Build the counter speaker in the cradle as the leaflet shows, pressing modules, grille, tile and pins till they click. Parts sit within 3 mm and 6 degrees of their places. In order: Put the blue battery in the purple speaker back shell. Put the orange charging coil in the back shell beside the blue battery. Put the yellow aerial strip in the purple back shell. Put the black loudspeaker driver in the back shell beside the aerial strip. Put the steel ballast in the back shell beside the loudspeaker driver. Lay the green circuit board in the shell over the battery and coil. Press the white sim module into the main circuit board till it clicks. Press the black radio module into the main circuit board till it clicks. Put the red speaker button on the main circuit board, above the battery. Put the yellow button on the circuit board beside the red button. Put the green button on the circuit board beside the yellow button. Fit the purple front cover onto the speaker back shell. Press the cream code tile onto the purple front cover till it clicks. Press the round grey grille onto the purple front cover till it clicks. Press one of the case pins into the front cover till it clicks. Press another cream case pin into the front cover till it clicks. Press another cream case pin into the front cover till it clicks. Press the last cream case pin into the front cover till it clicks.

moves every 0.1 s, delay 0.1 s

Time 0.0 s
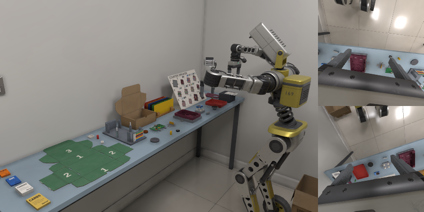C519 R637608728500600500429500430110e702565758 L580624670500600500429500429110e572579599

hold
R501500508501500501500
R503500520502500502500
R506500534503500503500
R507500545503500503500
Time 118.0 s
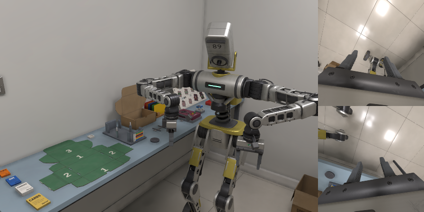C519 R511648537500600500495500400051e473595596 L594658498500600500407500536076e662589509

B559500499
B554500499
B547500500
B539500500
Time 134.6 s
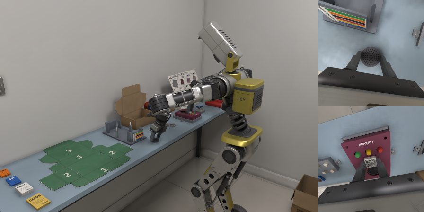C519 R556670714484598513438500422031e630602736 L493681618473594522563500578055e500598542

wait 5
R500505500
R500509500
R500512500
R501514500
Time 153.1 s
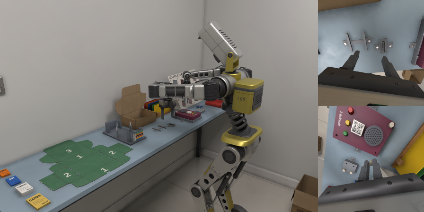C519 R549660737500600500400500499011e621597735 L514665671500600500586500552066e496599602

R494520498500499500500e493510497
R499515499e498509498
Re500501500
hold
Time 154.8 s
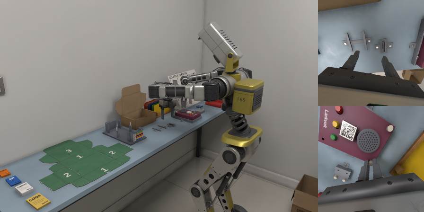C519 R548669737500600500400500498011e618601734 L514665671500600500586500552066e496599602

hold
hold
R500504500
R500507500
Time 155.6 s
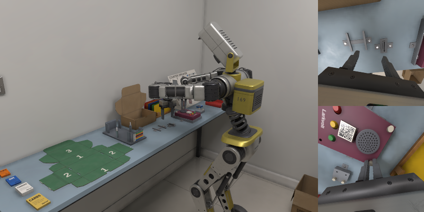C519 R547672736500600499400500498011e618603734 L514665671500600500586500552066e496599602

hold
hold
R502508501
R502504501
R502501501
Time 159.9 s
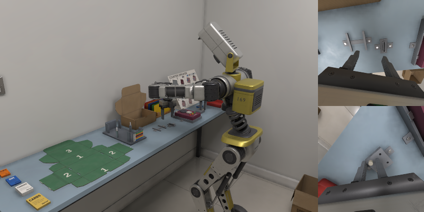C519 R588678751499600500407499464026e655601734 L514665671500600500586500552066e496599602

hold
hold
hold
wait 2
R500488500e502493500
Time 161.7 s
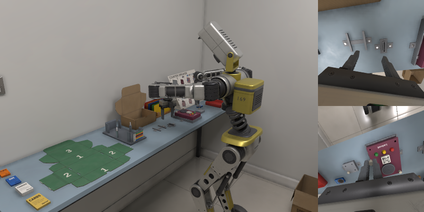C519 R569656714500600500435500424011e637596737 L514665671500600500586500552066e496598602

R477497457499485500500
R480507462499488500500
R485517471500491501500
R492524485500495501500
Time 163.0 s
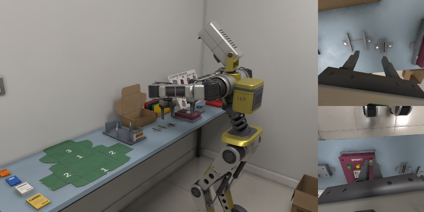C519 R560666697500600500452500412011e621602734 L514665671500600500586500552066e496598602

R500506500
R500507500
R500505500
hold
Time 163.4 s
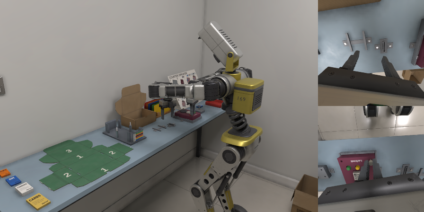C519 R560669697500600500452500412011e620603734 L514665671500600500586500552066e496598602

hold
R500504500
R500507500
R501511500
R501514501
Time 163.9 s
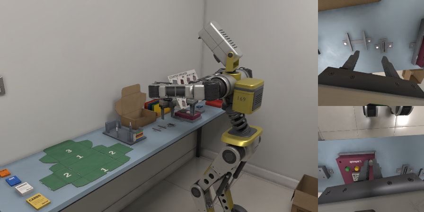C519 R559670697500600500452500412011e620604734 L514665671500600500586500552066e496598602

R501514501
R501515501
R501512501
R501511501
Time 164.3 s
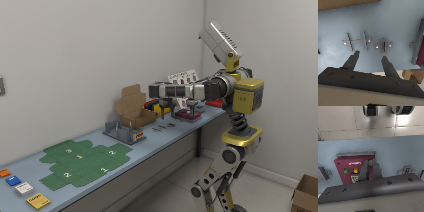C519 R559672697500600500452500412011e620604734 L514665671500600500586500552066e496598602

R501507501
R501503501
R501500501
R501497501
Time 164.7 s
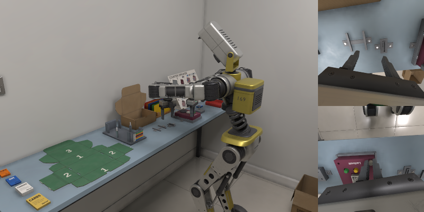C519 R559672697500600500452500412011e620604734 L514665671500600500586500552066e496599602

hold
hold
R501497501500500500511
hold
hold
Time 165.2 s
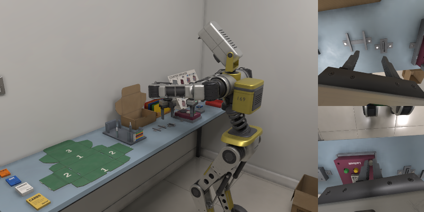C519 R560671697500600499452499412022e621604734 L514665671500600500586500552066e496598602

hold
hold
hold
R500498500
R500488501
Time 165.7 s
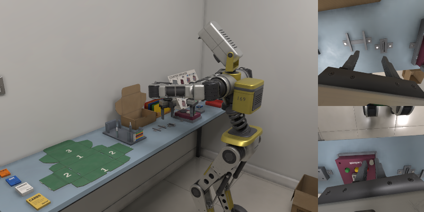C519 R560671697500600500452500412022e621604734 L514665671500600500586500552066e496598602

R501477503500501500500
R505472513501505500500
R509475526500510500503
R514486539500516500500
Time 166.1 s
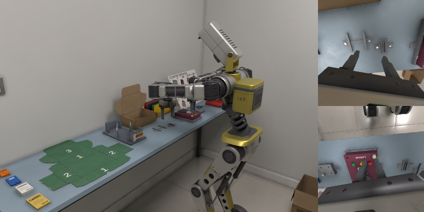C519 R562660703500600500445500416024e626599736 L514665671500600500586500552066e496598602

R518496547500521500503
R519501551500525500500
R519502552500527499500e530494500
R519502551500528499500
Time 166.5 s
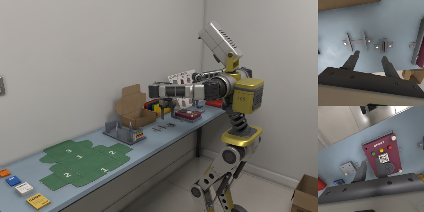C519 R570659724500600500419500441027e640597736 L514665671500600500586500552066e496598602

R519501551501528500500
R519502551500526500500
R519503550500523500500
R516511544501519500500
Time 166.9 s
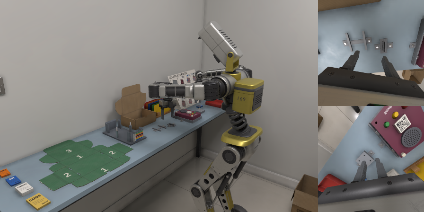C519 R578660746500600499403500476027e648596736 L514665671500600500586500552066e496598602

R513521535501514500500
R508527520500507500500
R503527507500502500500
R500517501
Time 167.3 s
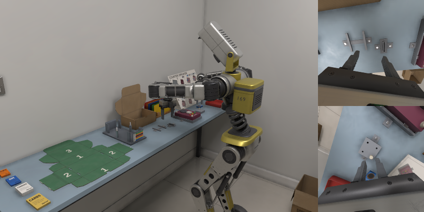C519 R582672756500600499401500490027e648599735 L514665671500600500586500552066e496598602

R499505500501500500500
hold
hold
R500504499
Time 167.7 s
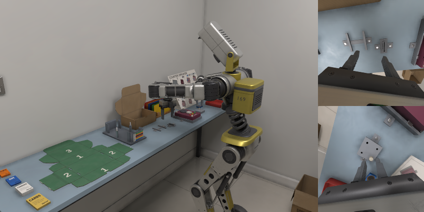C519 R581672756500600500401500490027e648600735 L514665671500600500586500552066e496598602

R500508498
R500511498
R499513500
R500511500
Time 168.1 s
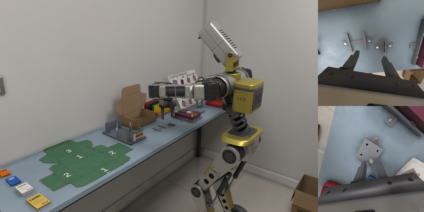C519 R581676756500600500401500490027e647601735 L514665671500600500586500552066e496598602

R500507500
hold
R500501500
R500500500500500500473
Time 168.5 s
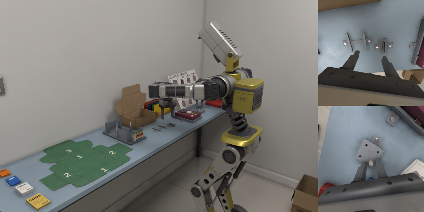C519 R581678756500600500401500490027e647602735 L514665671500600500586500552066e496598602

hold
hold
hold
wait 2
R500489500
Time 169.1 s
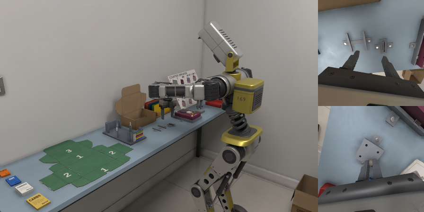C519 R581678756500600500401500490011e647602735 L514665671500600500586500552066e496598602

R500476499
R499466495500498500500
R498464490500496500500
R496473478500492500500e505489500
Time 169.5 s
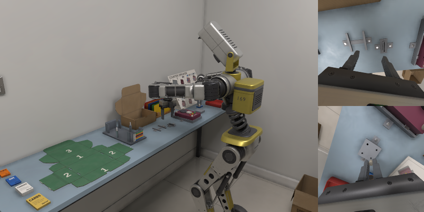C519 R581665754500600500401500487011e650598735 L514665671500600500586500552066e496598602

R495485467500488500500e503493500
R494492463499484499500e499495501
R494494464499483499500e497497501
R494494465500483500500e495499501
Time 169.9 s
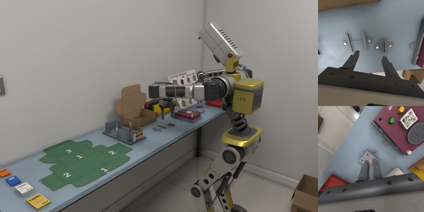C519 R578660739501600500406501465011e650595735 L514666671500600500586500552066e496599602

R494495465500482500500
R494495464499482500500
R494495463499483500500
R494501466500486500500
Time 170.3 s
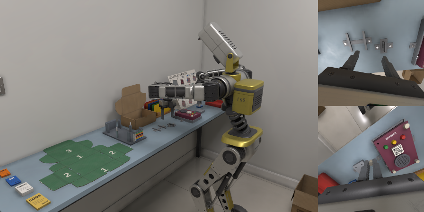C519 R576658723500600500419500442011e646595736 L514665671500600500586500552066e496599602

R495509471500490500500
R497518483499494500500
R499522494
R500515499
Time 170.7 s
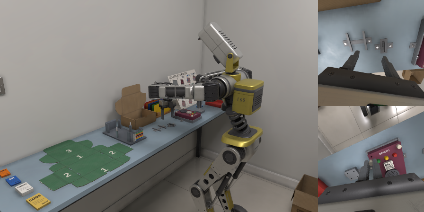C519 R575664715500600500425500434011e643598736 L514665671500600500586500552066e496599602

hold
hold
hold
R500501500
R499503500
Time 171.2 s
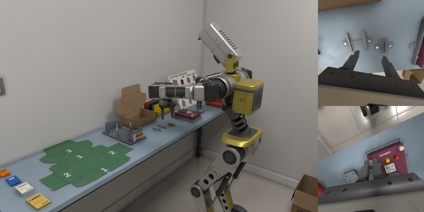C519 R575666715500600500425500434011e643599736 L514665671500600500586500552066e496599602

R499505500
R500505501
R500506501
R500507500
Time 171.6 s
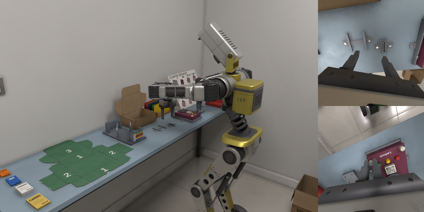C519 R574668715500600500425500434011e642600736 L514665671500600500586500552066e496599602

R500505499
hold
hold
R501504500500500500500
R501508500
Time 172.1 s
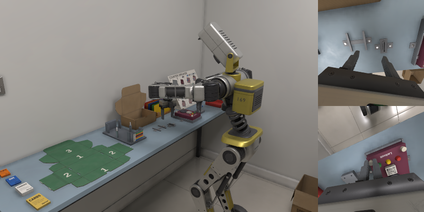C519 R574669715500600500425500434011e642600736 L514665671500600500586500552066e496599602

R501512500
R501514500
R501515500
R501516500
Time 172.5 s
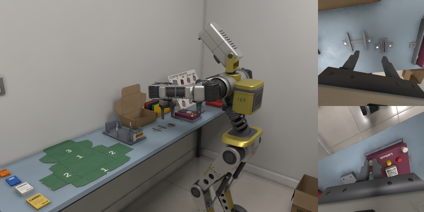C519 R574671715500600500425500434011e642601736 L514665671500600500586500552066e496599602

hold
hold
R501508500
R501504500
R501500500
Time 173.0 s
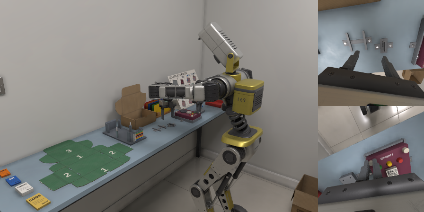C519 R574672715500600500425500434011e642601736 L514666671500600500586500552066e496599602

R501498500
R501497500
hold
hold
R501497500500500500511
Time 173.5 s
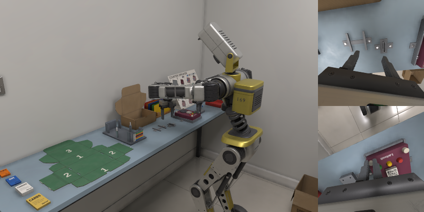C519 R574672715500600500425500434011e642601736 L514665671500600500586500552066e496599602

hold
hold
hold
hold
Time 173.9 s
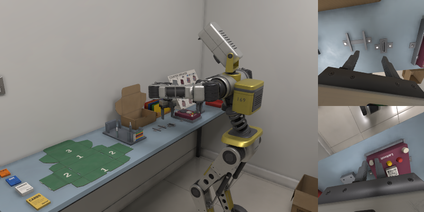C519 R575671715500600500425500434022e642601736 L514665671500600500586500552066e496599602

hold
R500495500
R500485500
R502478503500500500503
R505478508
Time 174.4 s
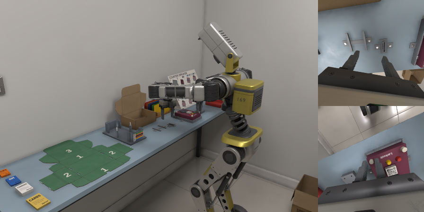C519 R575667715500600500425500434024e643599736 L514665671500600500586500552066e496599602

R511482516500500500505
R518487527
R519491530
R517494525
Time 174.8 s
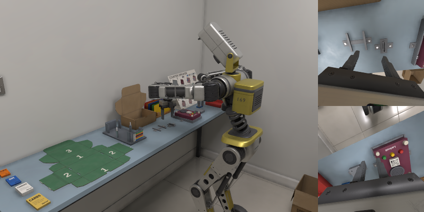C519 R580659724500600500425500434030e653596735 L514665671500600500586500552066e496599602

R511496516
R505498507
hold
hold
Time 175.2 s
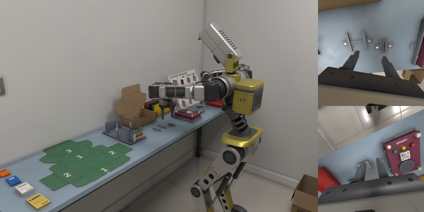C519 R584658730500600500425500434030e656595734 L514665671500600500586500552066e496599602

hold
hold
hold
hold
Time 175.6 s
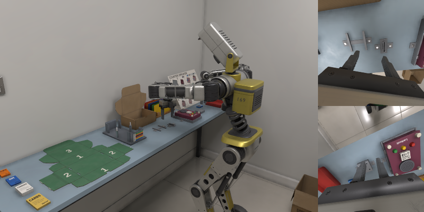C519 R584658730500600500425500434030e656595734 L514665671500600500586500552066e496599602

hold
hold
hold
hold
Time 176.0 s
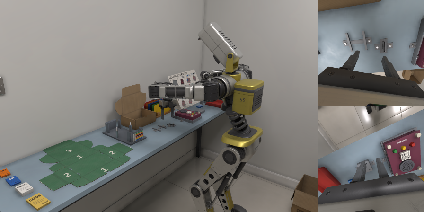C519 R584658729500600500425500434030e656595734 L514665671500600500586500552066e496599602

done
